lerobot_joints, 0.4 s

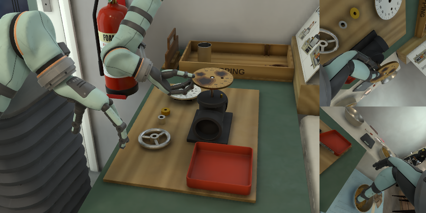R joints 31 32 -20 131 76 -139 97, 427 -178 236, 0 0 -100, 100 0 0, 81, tips 13 -10 103, 18 89 104, 3 90 105. L joints 86 39 -123 118 52 -115 3, 474 207 169, 94 31 17, -16 -5 99, 0, tips 13 -33 104, 20 -45 105, 4 -46 105. Torso joints 312. Base. Camera 742 -618 599, -35 79 -51, 92 38 -5
{"right_j1.pos": 30.7, "right_j2.pos": 32.0, "right_j3.pos": -20.1, "right_j4.pos": 131.0, "right_j5.pos": 76.3, "right_j6.pos": -139.3, "right_j7.pos": 96.7, "right_grip.pos": 100, "right_thumb_x.pos": 12.6, "right_thumb_y.pos": -10.3, "right_thumb_z.pos": 103.3, "right_index_x.pos": 17.8, "right_index_y.pos": 89.0, "right_index_z.pos": 104.3, "right_middle_x.pos": 3.4, "right_middle_y.pos": 89.6, "right_middle_z.pos": 105.3, "left_j1.pos": 86.2, "left_j2.pos": 39.2, "left_j3.pos": -122.7, "left_j4.pos": 118.1, "left_j5.pos": 52.2, "left_j6.pos": -115.5, "left_j7.pos": 2.8, "left_grip.pos": 0, "left_thumb_x.pos": 13.1, "left_thumb_y.pos": -33.2, "left_thumb_z.pos": 104.1, "left_index_x.pos": 19.6, "left_index_y.pos": -44.6, "left_index_z.pos": 104.5, "left_middle_x.pos": 4.3, "left_middle_y.pos": -46.1, "left_middle_z.pos": 104.6, "t1.pos": 312.0, "forward.pos": 0.0, "left.pos": 0.0, "turn_left.pos": 0.0}

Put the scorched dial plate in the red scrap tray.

{"right_j1.pos": 30.7, "right_j2.pos": 32.0, "right_j3.pos": -20.1, "right_j4.pos": 131.0, "right_j5.pos": 76.3, "right_j6.pos": -139.2, "right_j7.pos": 96.7, "right_grip.pos": 100, "right_thumb_x.pos": 12.6, "right_thumb_y.pos": -10.3, "right_thumb_z.pos": 103.3, "right_index_x.pos": 17.8, "right_index_y.pos": 89.0, "right_index_z.pos": 104.3, "right_middle_x.pos": 3.4, "right_middle_y.pos": 89.6, "right_middle_z.pos": 105.3, "left_j1.pos": 90.5, "left_j2.pos": 40.4, "left_j3.pos": -119.5, "left_j4.pos": 120.9, "left_j5.pos": 56.6, "left_j6.pos": -115.8, "left_j7.pos": -0.1, "left_grip.pos": 0, "left_thumb_x.pos": 16.8, "left_thumb_y.pos": -60.9, "left_thumb_z.pos": 89.4, "left_index_x.pos": 15.9, "left_index_y.pos": -28.4, "left_index_z.pos": 96.2, "left_middle_x.pos": 4.4, "left_middle_y.pos": -38.0, "left_middle_z.pos": 99.9, "t1.pos": 312.1, "forward.pos": 0.0, "left.pos": 0.0, "turn_left.pos": 0.0}
